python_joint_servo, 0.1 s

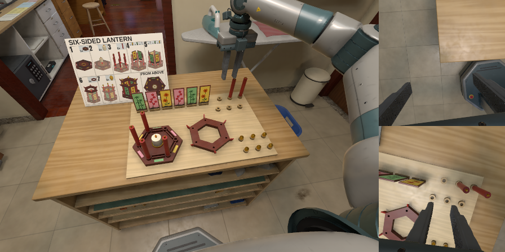R joints 91 45 -82 85 -89 99 -140, 671 -327 181, -1 1 -100, 0 -100 -1, 36. L joints -10 112 14 127 110 -80 40, 409 443 229, 0 0 -100, 0 -100 0, 128. Torso joints 659. Base. Head -14 50. Camera 129 -18 580, 62 -16 -77, -25 -97 0
right.servo_j([1.595, 0.787, -1.428, 1.492, -1.557, 1.732, -2.437])
right.gripper.move(0.036)
left.servo_j([-0.167, 1.963, 0.246, 2.217, 1.920, -1.389, 0.697])
left.gripper.move(0.128)
torso.move(0.659)
base.move(0.000, 0.000, 0.000)
head.move(-0.249, 0.879)

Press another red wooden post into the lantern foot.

right.servo_j([1.576, 0.781, -1.439, 1.336, -1.601, 1.700, -2.590])
